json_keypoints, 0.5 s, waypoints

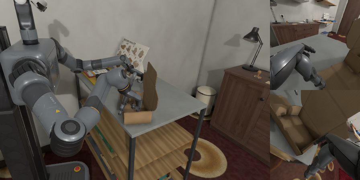R 486 -146 925, -11 -13 -99, 95 27 -14, 66, tips 17 -13 122, 28 95 126, 6 44 75, -13 40 67. L 642 264 870, -7 -65 -76, -99 14 -3, 71, tips 17 13 121, 29 -106 123, 6 -44 75, -13 -41 67. Base. Camera 306 -894 1447, 23 86 -46, 97 -23 5
{"right": {"points": [499.9, -130.1, 1042.8, 445.4, -157.2, 930.8, 527.4, -134.3, 918.4], "thumb": [16.7, -13.1, 121.8], "index": [28.0, 95.1, 125.8], "middle": [5.6, 43.9, 75.2], "ring": [-13.1, 40.3, 66.8]}, "left": {"points": [650.2, 342.3, 960.9, 596.7, 270.8, 868.7, 687.0, 258.2, 871.2], "thumb": [16.7, 13.1, 121.4], "index": [29.0, -105.6, 123.5], "middle": [5.6, -43.6, 75.0], "ring": [-13.1, -40.6, 67.2]}, "base": [0.0, 0.0, 0.000]}

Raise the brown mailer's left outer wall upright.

{"right": {"points": [503.0, -139.1, 1036.2, 445.2, -166.7, 926.0, 526.8, -145.2, 911.2], "thumb": [16.5, -13.3, 122.2], "index": [28.0, 93.1, 126.8], "middle": [5.6, 44.0, 75.2], "ring": [-13.2, 40.2, 66.6]}, "left": {"points": [634.4, 367.1, 937.7, 587.2, 285.6, 850.6, 677.6, 284.8, 849.3], "thumb": [16.6, 12.6, 121.7], "index": [29.3, -106.5, 123.5], "middle": [5.6, -43.5, 74.9], "ring": [-12.9, -39.7, 67.0]}}
